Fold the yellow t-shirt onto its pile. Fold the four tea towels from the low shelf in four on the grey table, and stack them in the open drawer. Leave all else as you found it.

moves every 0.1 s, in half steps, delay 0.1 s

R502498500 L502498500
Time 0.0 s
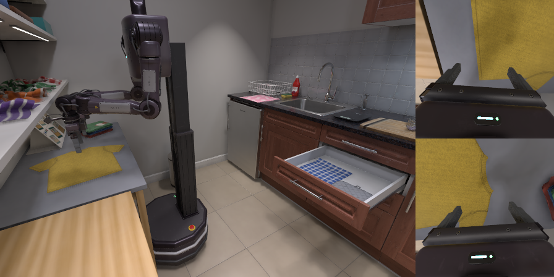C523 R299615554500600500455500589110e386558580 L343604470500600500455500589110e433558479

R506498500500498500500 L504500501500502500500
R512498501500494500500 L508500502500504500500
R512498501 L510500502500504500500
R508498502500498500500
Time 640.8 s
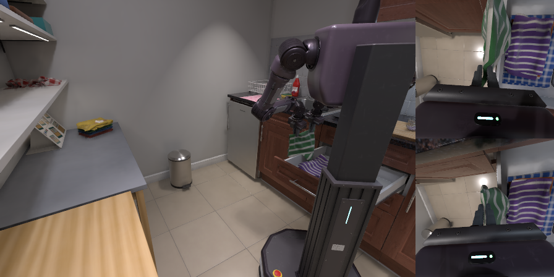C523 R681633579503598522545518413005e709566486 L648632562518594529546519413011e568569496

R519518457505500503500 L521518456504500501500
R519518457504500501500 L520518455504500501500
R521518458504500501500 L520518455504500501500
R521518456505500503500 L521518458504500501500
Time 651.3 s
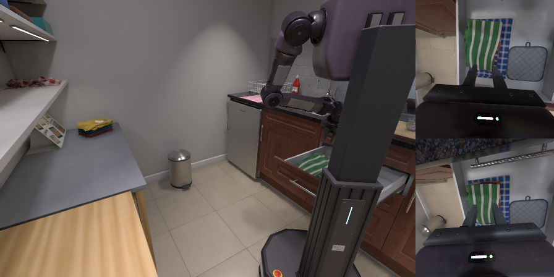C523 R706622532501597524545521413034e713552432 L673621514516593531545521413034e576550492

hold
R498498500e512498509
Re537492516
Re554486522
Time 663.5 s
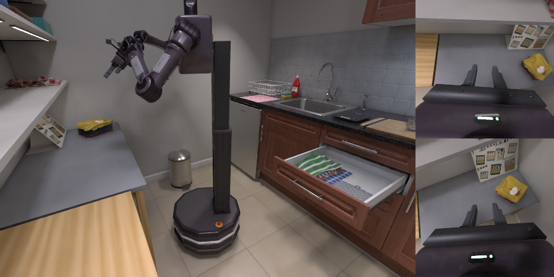C523 R349527597431570482478504598034e431490674 L362527528433570477465497593034e435537473

R505498497497502520500 L501500535500510500500
R504498499495502528500 L502500548500512500500
R504496499495500530500 L501498552500514500500
R506496500495500528500 L500498549500514500500
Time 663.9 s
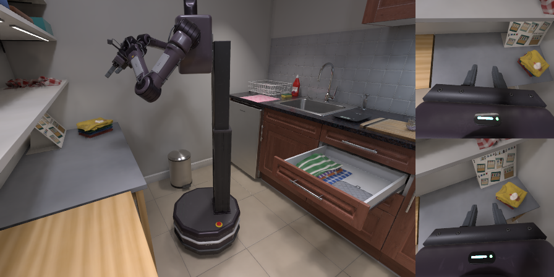C523 R349527597423560481479503598034e437492678 L362527535432571481471497596034e433537477

R507496498494502525500 L500498541500512500500
R505496497496502516500 L501500521
L501500502502502500500
hold
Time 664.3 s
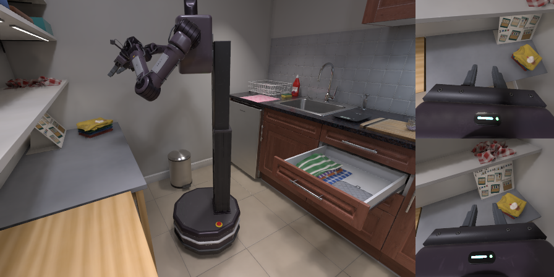C523 R350527597413546480480503598034e446492682 L361527545430571487478497598034e431537482

hold
hold
hold
hold
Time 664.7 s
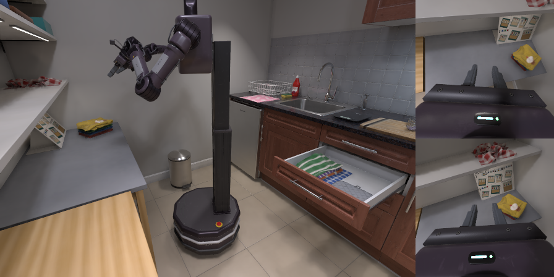C523 R350527597413546480479503598034e446492682 L361528544430571487479496598034e432537482

L504498499
hold
hold
hold
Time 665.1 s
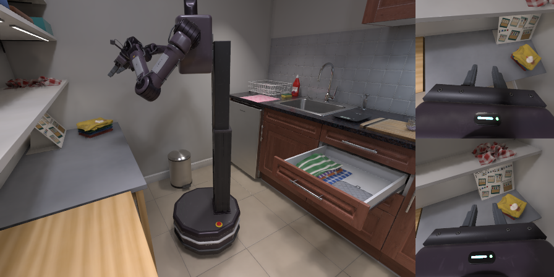C523 R350527597413546480479503598034e446492682 L361527545430571487479496598034e432537482

Re499510498
Re501524494
Re503532495
Re503534495
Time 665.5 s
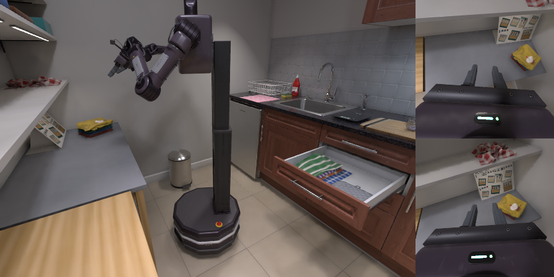C523 R350527597413546480479503598034e447494681 L361527545430571487479496598034e432537482

R503498497e504536493
Re504540491
Re507544489
Re508548485
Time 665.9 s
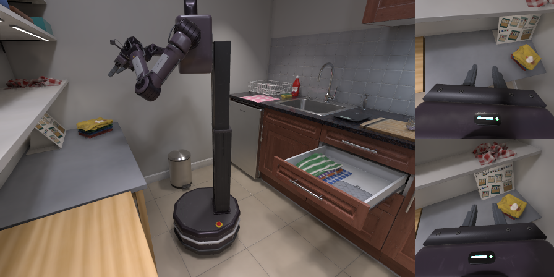C523 R350527597413546480479503598034e448502680 L361527545430571487479496598034e432537482

Re508552484
Re510556478
Re511562472
Re511568466
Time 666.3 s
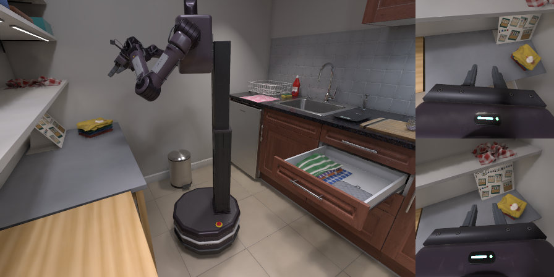C523 R350527597413546480479503598034e451512677 L361527545430571487479496598034e432537482

Re512570460
Re512572452
Re514572444
Re514570437
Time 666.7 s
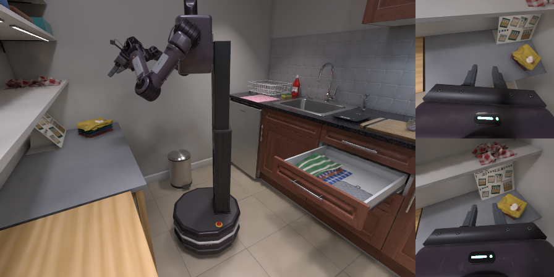C523 R350527597413546480479504598034e454527668 L361527545430571487479496598034e432537482

Re511566431
Re511562424
Re512556420
Re511548416
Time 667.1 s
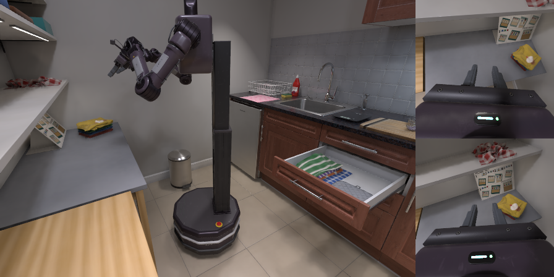C523 R350527597413546480479503598034e458542653 L361527545430571487479496598034e432537482

Re509542414
Re508536411
R502498499e506528411
Re506520413
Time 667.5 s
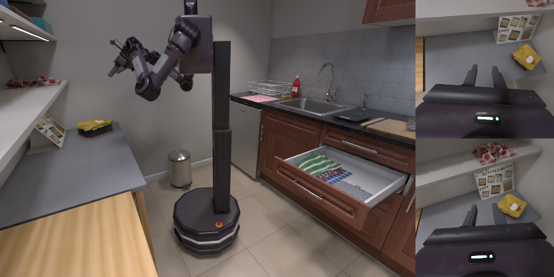C523 R350527597413546480479504598034e461552634 L361527544430571487479496598034e432537482

Re505514415
Re505508423
hold
hold
